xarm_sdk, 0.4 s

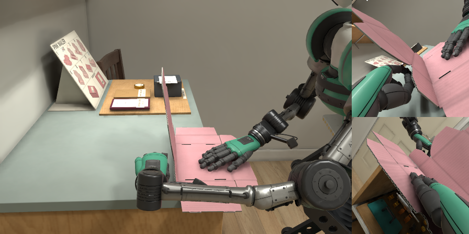R 363 84 801, 33 19 -92, 71 59 38, 30, tips 56 104 75, 27 144 96, 4 153 101, -18 145 97, -40 123 86. L 542 238 865, 11 -56 -82, -15 81 -57, 0, tips 33 -78 95, 29 -105 123, 5 -40 64, -10 -38 59, -22 -37 55. Base. Camera 381 1004 1347, 14 -92 -36, -99 -16 1
right.set_servo_cartesian([362.8, 84.3, 800.9, 157.7, 3.5, 128.3])
right.set_gripper_position(267)
right.move_thumb(55.6, 103.6, 74.6)
right.move_index(26.7, 144.5, 96.1)
right.move_middle(4.1, 153.1, 101.3)
right.move_ring(-18.2, 145.2, 97.1)
right.move_little(-39.5, 122.6, 85.6)
left.set_servo_cartesian([541.9, 237.9, 864.8, -145.0, 0.4, -169.4])
left.set_gripper_position(0)
left.move_thumb(32.9, -78.0, 95.0)
left.move_index(28.8, -105.3, 122.6)
left.move_middle(5.3, -40.2, 63.9)
left.move_ring(-10.0, -37.5, 59.1)
left.move_little(-22.2, -37.3, 54.8)
base.move(0.0, 0.0, 0.0)

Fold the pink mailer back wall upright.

right.set_servo_cartesian([363.1, 82.8, 793.3, 160.0, 3.5, 128.1])
right.set_gripper_position(126)
right.move_thumb(56.0, 103.5, 74.7)
right.move_index(26.6, 135.7, 104.1)
right.move_middle(4.1, 143.9, 110.6)
right.move_ring(-18.5, 145.8, 96.6)
right.move_little(-40.2, 121.9, 86.3)
left.set_servo_cartesian([538.8, 231.6, 866.4, -145.8, 0.4, -169.9])
left.move_thumb(32.8, -78.2, 94.9)
left.move_index(28.7, -109.9, 121.5)
left.move_middle(5.3, -40.2, 63.8)
left.move_ring(-9.9, -36.8, 59.5)
left.move_little(-22.1, -37.2, 55.1)
base.move(-0.1, -0.1, 0.0)
